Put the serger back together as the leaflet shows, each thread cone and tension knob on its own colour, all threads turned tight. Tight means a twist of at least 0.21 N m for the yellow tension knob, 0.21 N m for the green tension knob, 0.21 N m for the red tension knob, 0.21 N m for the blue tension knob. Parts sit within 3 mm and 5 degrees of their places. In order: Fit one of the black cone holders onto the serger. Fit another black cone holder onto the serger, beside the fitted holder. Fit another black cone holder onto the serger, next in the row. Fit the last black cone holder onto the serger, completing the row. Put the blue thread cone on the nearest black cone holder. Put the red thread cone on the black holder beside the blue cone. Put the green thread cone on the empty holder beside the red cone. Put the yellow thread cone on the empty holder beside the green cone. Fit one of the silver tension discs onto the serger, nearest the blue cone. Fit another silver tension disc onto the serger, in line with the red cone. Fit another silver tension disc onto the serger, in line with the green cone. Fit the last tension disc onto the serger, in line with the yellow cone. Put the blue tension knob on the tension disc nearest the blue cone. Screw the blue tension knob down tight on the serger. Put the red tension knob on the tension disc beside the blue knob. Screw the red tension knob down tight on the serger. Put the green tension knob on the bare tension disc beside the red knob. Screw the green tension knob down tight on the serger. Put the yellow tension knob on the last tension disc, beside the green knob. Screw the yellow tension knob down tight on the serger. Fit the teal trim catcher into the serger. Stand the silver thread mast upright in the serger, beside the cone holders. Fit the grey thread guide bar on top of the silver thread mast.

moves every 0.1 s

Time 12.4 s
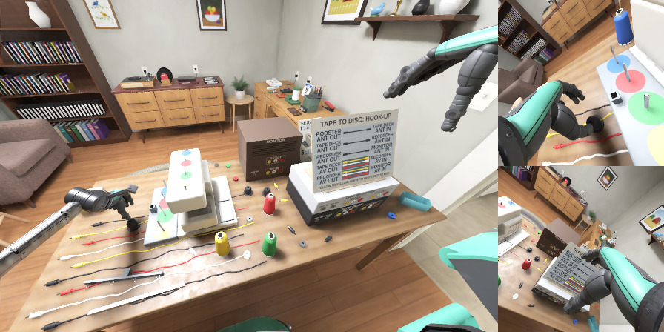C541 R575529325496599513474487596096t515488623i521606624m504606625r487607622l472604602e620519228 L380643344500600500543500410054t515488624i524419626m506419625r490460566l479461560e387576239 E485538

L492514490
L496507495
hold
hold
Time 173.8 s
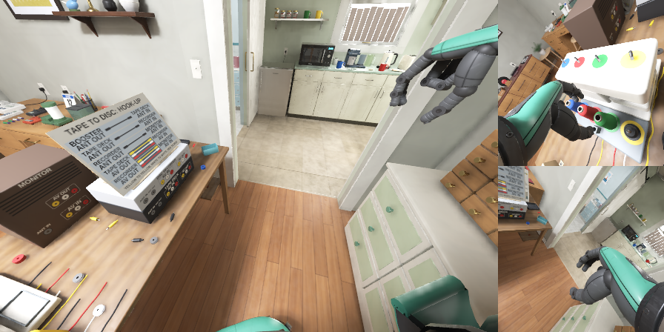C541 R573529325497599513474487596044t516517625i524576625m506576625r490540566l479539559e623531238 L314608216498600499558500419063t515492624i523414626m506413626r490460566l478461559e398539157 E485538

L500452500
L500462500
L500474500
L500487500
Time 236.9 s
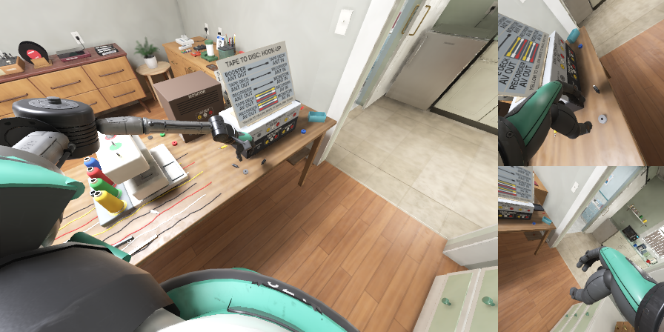C551 R615525265505599513534487593044t516517625i524576625m506576625r490540566l479539559e606527165 L491632371500600500437499423043t515482624i523424626m507425626r490460566l479461559e410548312 E520548

L500529499e508513501
L500523500e507510500
L500516500
L500508500
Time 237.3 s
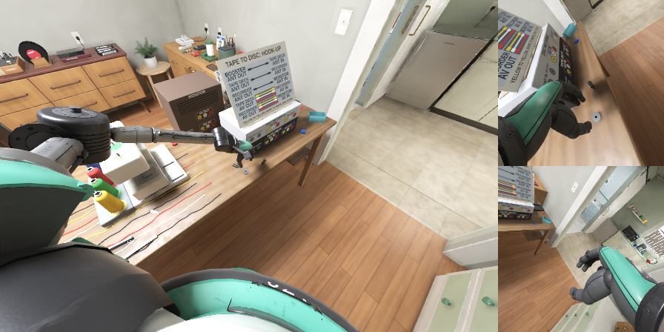C551 R615526265505599513534487593044t516517625i524576625m506576625r490540566l479539559e606527165 L491643371500600499436499423043t515482624i523424626m507425626r490460566l479461559e414552312 E520548

hold
L500499500
hold
hold
hold
L500499500
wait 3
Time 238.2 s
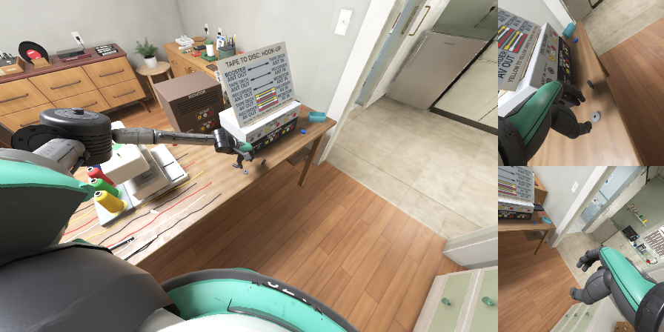C551 R615526265505599512534487593044t516517625i524576625m506576625r490540566l479539559e606527165 L491643371500600500437499423043t515482624i523424626m507425626r490460566l479461559e414553312 E520548

L500506500
L500513500
L500522499
L499527499t500497500i500503500m500502500
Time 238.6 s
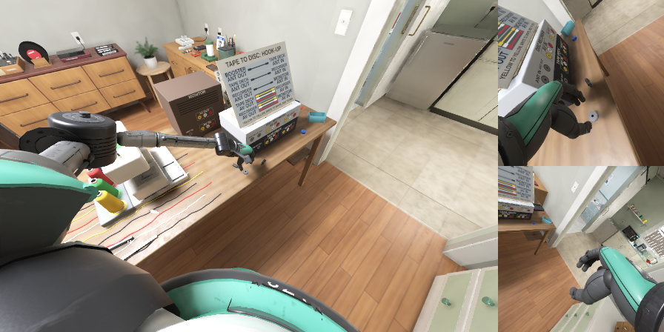C551 R615526265505599513534487593044t516517625i524576625m506576625r490540566l479539559e606527165 L491648371499600500437499423043t515482624i523424626m507425626r490460566l479461559e416555312 E520548

L500526499t500495499i500502499m500503499
L500521500t500498500i500502500m500502500
L500514500t500497500i500501500m500502500
L500507500t500501500m499500500
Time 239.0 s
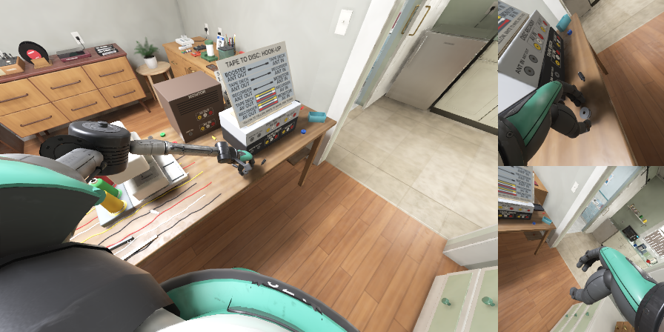C551 R615526265505599512534487593044t516517625i524576625m506576625r490540566l479539559e606527165 L491658370499600499436499423037t515479624i523427625m507427625r490460566l479461559e419560312 E520548

L500503500
Lt500501500m500499500
hold
hold
Lt500496500i500505500m500505500
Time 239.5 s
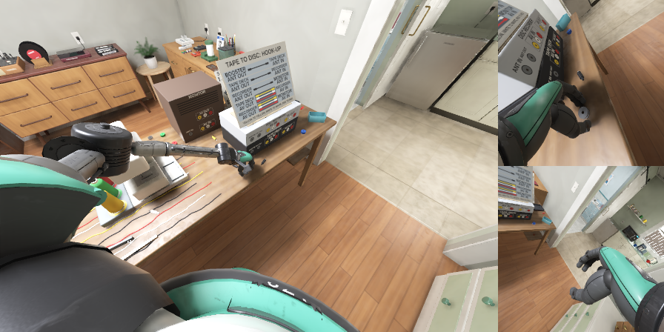C551 R615526265505599512534487593044t516517625i524576625m506576625r490540566l479539559e606527165 L491658370500600500436499423037t515479624i523427625m506427625r490460566l479461559e420561312 E520548

hold
Lt500496500i500505500m500505500
Lt500497500i500505500m500505500
Lt500497500i500505500m500505500
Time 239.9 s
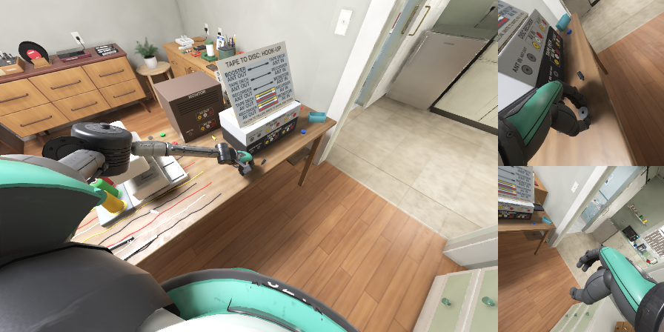C551 R615526265505599512534487593044t516517625i524576625m506576625r490540566l479539559e606527165 L491658370500600500436499423025t515474624i523434625m506434625r490460566l479461559e420561312 E520548

Lt500497500i500505500m500505500
Lt500496500i500505500m500505500
Lt500501500i500505500m500501500
Li500505500
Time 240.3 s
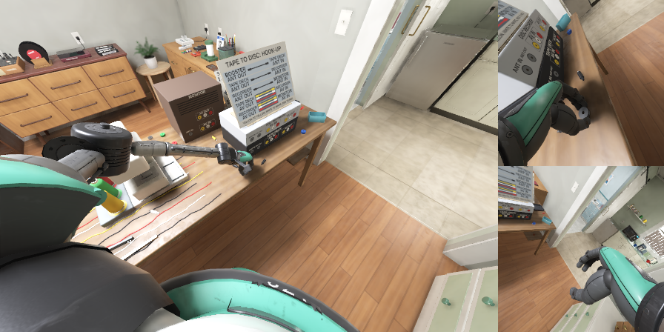C551 R615526265505599512534487593044t516517625i524576625m506576625r490540566l479539559e606527165 L491658371500600500436500423021t515474624i524439626m506437626r490460566l479461559e420561312 E520548

Lt500495499i500501499m500503499
Lt501489498i500502499m500505498r500500498l500500498
Lt501491498i500500499m500503499r500500497
Lt501492498i499502499m500503498l501500497
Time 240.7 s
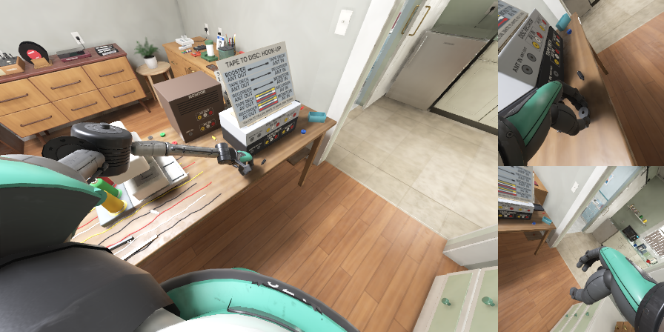C551 R615526265505599512534487593044t516517625i524576625m506576625r490540566l479539559e606527165 L490658370500600500436499423019t515473624i524439625m506438625r490460564l479461558e419561312 E520548

Lt501492498i499503499m500504498r500500497
Li499504499r500500497l501499498
Lr500500497l500500498
Lr500500497l500500498
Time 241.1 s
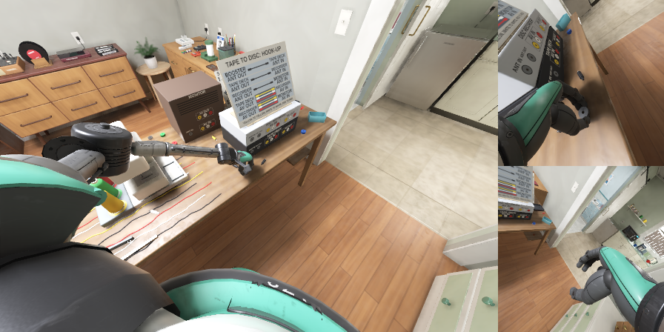C551 R615526265505599512534487593044t516517625i524576625m506576625r490540566l479539559e606527165 L491658370500600500436499423019t516472624i524439625m506438625r490460561l479460555e419561312 E520548

L499497499t500492499l500500498
L499492499t500491498i499504499m500505499r500499497l500499498
L498482499l500499498
L498470498e486483501
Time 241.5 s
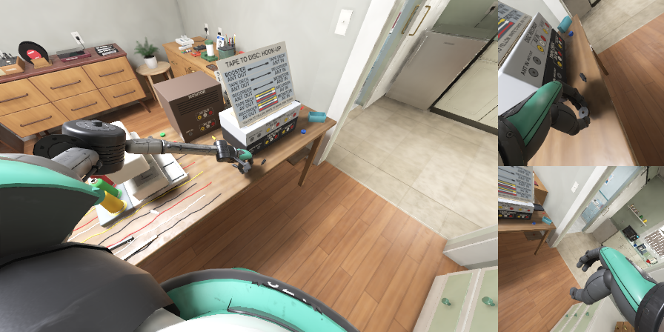C551 R615526265505599512534487593044t516517625i524576625m506576625r490540566l479539559e606527165 L490653370500600500437500423019t515472624i523438625m507437626r491459557l479459552e417559312 E520548

L497458498i500505499m499506498r499499499l500499499e482476501
L498449499t500490497l500499499e480473499
L499444499i499506498m500506497r499499499e481473497
L499442499t501489497r500499499e483474496
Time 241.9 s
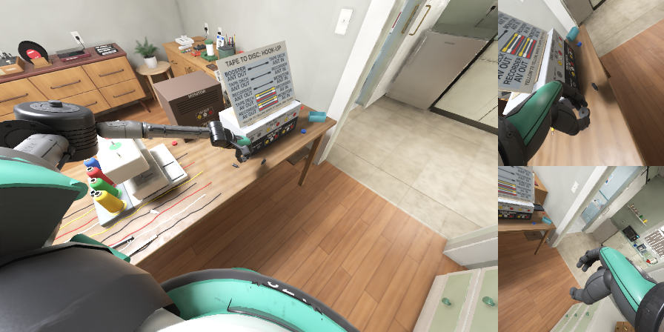C551 R615525265505599512534487593044t516517625i524576625m506576625r490540566l479539559e606527165 L489635370500600500437500423018t515472624i524439626m506438626r490458557l478458551e409549311 E520548

L500441499i499505498r500498499e484476495
L500441499e488479496
L500441499e490480496
L501440500e491480496
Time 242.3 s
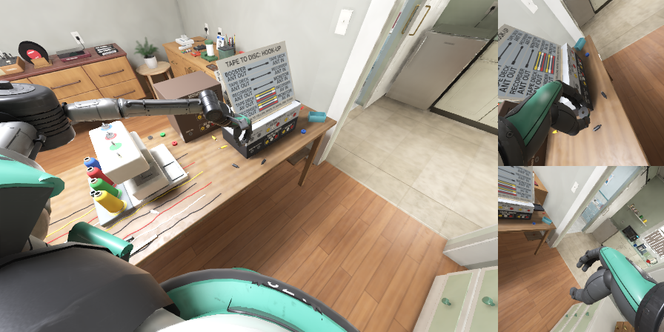C551 R615526265505599512534487593044t516517625i524576625m506576625r490540566l479539559e606527165 L489607370500600500437500422018t515472624i524439625m507438625r490457556l478458551e403539309 E520548

L497445499e491482495
L491450498
L479461498
L466476496499499500500
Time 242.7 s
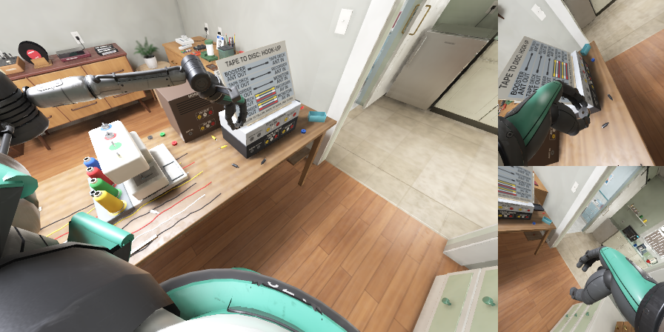C551 R615525265504599512534487593044t516517625i524576625m506576625r490540566l479539559e606527165 L483589369500600500437500422018t515472624i524439625m507438625r490457556l478458551e398533306 E520548

L454488495499498500500
L446495494500498500500
L443499494500498500500
L443500494500498500500
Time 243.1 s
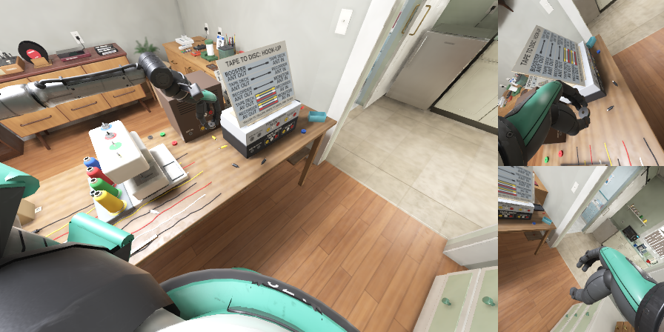C551 R615525265505599512534487593044t516517625i524576625m506576625r490540566l479539559e606527165 L461586367500600501440500420018t515472624i524439625m507438625r490457556l478458551e386533292 E520548

L443500493499497500500
L442500493
L442500494499498500500
L442500494500498500500
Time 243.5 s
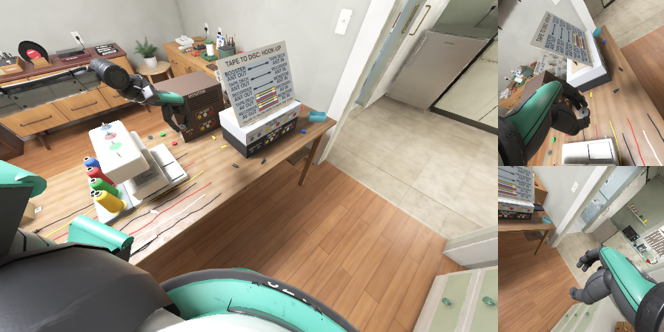C551 R615525265505599513534487593044t516517625i524576625m506576625r490540566l479539559e606527165 L436586364500600500443500418018t515472624i524439625m507438625r490457556l478458551e377533276 E520548

L443500494500497500500e489502469
L443500494e491504471
L443500493499498500500
L443499494500497500500
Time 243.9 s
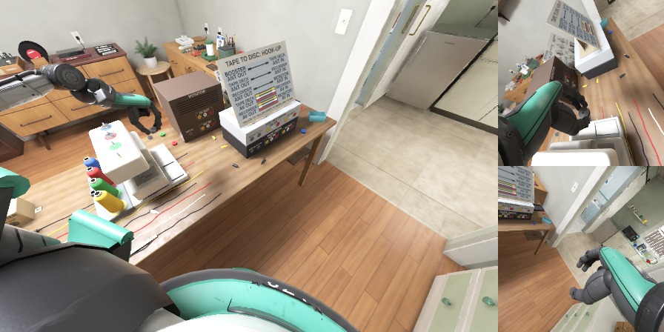C551 R615525265505599513534487593044t516517625i524576625m506576625r490540566l479539559e606527165 L412587361500600500446500416018t515472624i524439625m507438625r490457556l478458551e373534263 E520548

L443500493500497500500
L443499494500498500500
L444499494499498500500
L446500494499498501500e499505493
